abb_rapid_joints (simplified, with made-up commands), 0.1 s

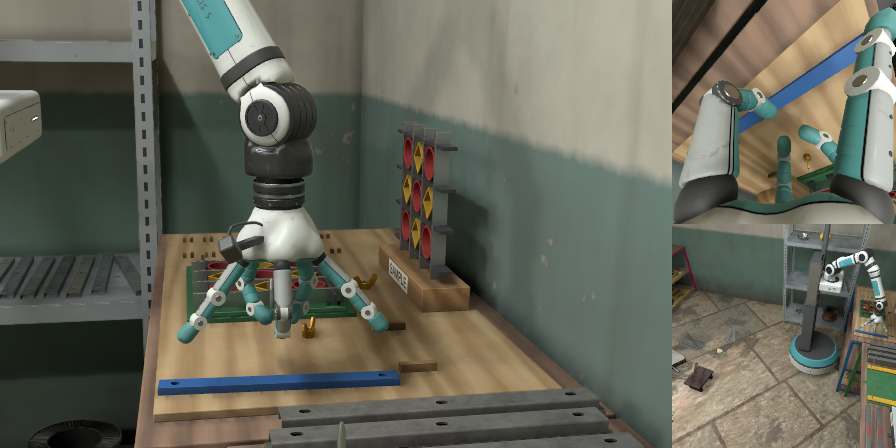R joints 35 47 100 0 33 -123, 503 -313 83, 1 0 -100, 5 100 0, 36, tips 0 -27 133, 108 -35 134, 15 21 132, -15 21 132, -113 -37 129. Torso joints 791. Base. Camera 396 -1246 414, 18 96 -21, 98 -18 1
MoveAbsJ [35.4,46.8,99.8,0.2,33.0,-122.8], v10, fine, tool0;
g_MoveTo 36.4;
Set_thumb [0.0,-26.5,132.6];
Set_index [108.0,-35.2,133.5];
Set_middle [15.4,21.3,132.4];
Set_ring [-15.1,21.0,132.4];
Set_little [-112.8,-36.5,128.9];
Set_torso [790.8];
Set_base [0.0,0.0,0.0];

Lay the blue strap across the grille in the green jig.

MoveAbsJ [35.1,50.7,98.1,-0.5,31.2,-121.9], v200, fine, tool0;
g_MoveTo 36.6;
Set_thumb [0.0,-26.2,132.2];
Set_index [110.6,-36.1,131.1];
Set_middle [15.4,21.4,132.5];
Set_ring [-15.1,21.1,132.5];
Set_little [-112.5,-37.2,129.2];
